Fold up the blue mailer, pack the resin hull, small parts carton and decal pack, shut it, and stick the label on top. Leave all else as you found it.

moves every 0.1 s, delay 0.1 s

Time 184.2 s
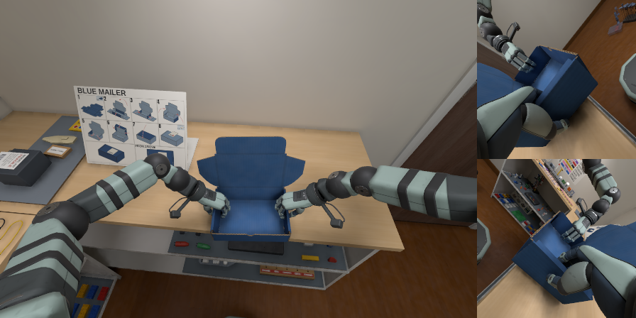C549 R541655327494600500401494515004t513535602i519550604m503552604r490554602e603566281 L485664334505600499400505507015t513473603i518445605m503445605r490447601e413600294 E506549

L499496499t501498499m500501500
L499490499t500502501m501500500r500500501
L500485500t500497500i499503500m501502500r500503501
L500483500t501492499i499506499m500503499
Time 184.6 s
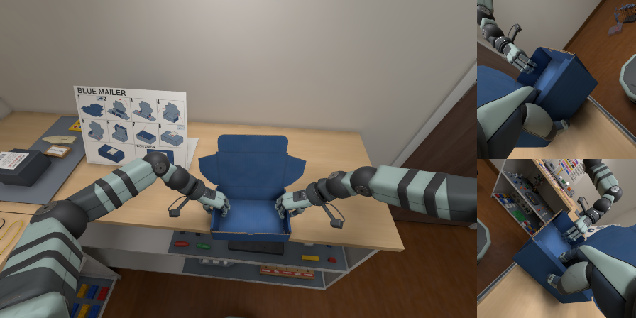C549 R541655327494600500401494515004t513535602i519550604m503552604r490554602e603566281 L485662334505600499400505507018t513475604i518444605m503445605r490446602e412600294 E506549

Rt503523488i497484493m501494498r500495498 L500483499t501488497i499508498m500504499
L500483499t501491497i500504499m500502499r500503499e501497502
L501487499t500494499m500501500
L502494498t500497499i501500500
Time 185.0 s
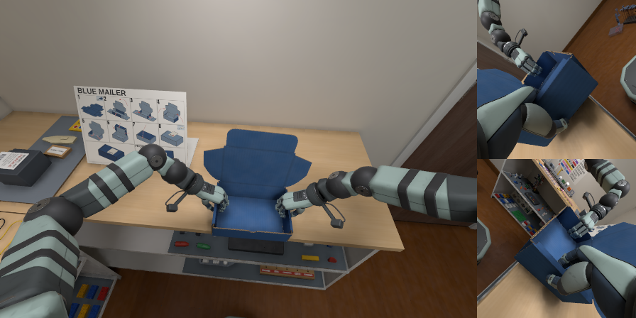C549 R541655327494600500401494515004t512534603i515549604m504551604r489553601e603566281 L485655334504600500400504507010t513471603i517449604m503448604r490449602e411597294 E506549

Rt504525487i502486494m500496498r501497499 Lt500499500i500499500
Lt500499500i500498501m500499501
Lt500499500
Lm500499500
